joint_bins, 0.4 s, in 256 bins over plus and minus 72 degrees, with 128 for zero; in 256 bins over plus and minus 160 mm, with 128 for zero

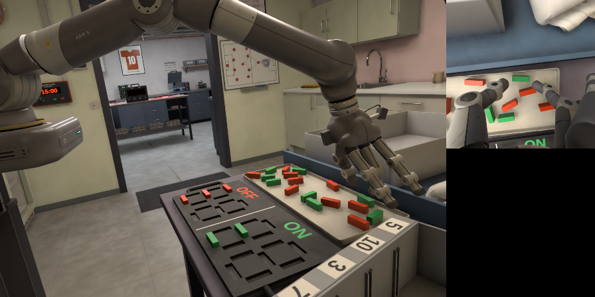R joints 13 67 -7 53 -4 55 54, 824 -214 61, 22 -3 -97, 0 -100 3, 47, tips 0 -36 176, 30 124 157, 0 34 178, -30 124 158. Torso joints 841. Camera 398 -765 337, 19 95 -24, 97 -22 -11

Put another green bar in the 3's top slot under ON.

129 130 129 126 128 127 127 79 128 128 128 128 128 128 128 128 128 128 128 128 128
